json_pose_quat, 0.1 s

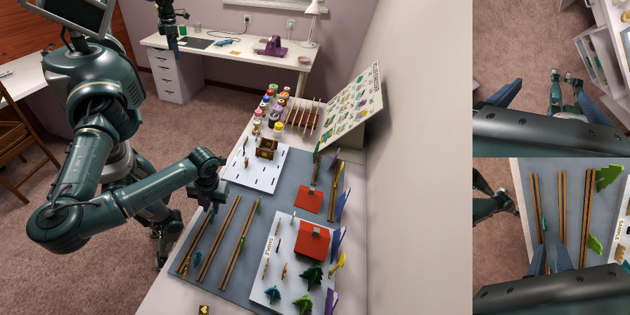R 250 -462 986, 1 0 -100, 81 -59 1, 22. L 338 244 1201, 0 0 -100, 0 -100 0, 110. Base. Camera 161 -849 1601, 29 64 -71, 91 -41 0
{"right": {"position": [0.250, -0.462, 0.986], "rotation": [0.004, 0.891, 0.453, 0.006], "gripper": 0.022}, "left": {"position": [0.338, 0.244, 1.201], "rotation": [0.000, 1.000, 0.000, 0.000], "gripper": 0.110}, "base": [0.000, 0.000, 0.000]}

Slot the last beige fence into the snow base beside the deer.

{"right": {"position": [0.206, -0.499, 0.983], "rotation": [0.005, 0.883, 0.469, 0.002]}}
